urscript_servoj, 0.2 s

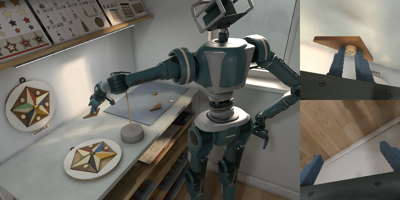R joints -44 38 -22 91 -163 36 -80, 39 -334 635, 0 2 -100, 95 33 1, 110. L joints 87 101 -111 95 57 -46 62, 350 669 982, 34 41 -85, -77 64 0, 21. Torso joints 511. Base. Camera -932 663 1700, 84 -24 -48, -31 -95 -8
servoj([-0.7641, 0.6701, -0.3793, 1.5906, -2.8486, 0.6363, -1.3969]) # right
rq_move(0) # right
servoj([1.5116, 1.7626, -1.9342, 1.6577, 1.0021, -0.8034, 1.0864]) # left
rq_move(207) # left
set_torso([0.511])
set_base([0.000, 0.000, 0.0000])

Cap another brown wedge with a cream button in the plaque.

servoj([1.4775, 1.8399, -1.9361, 1.6338, 0.9774, -0.8080, 1.1754]) # left
rq_move(255) # left
set_base([0.000, 0.000, -0.0001])
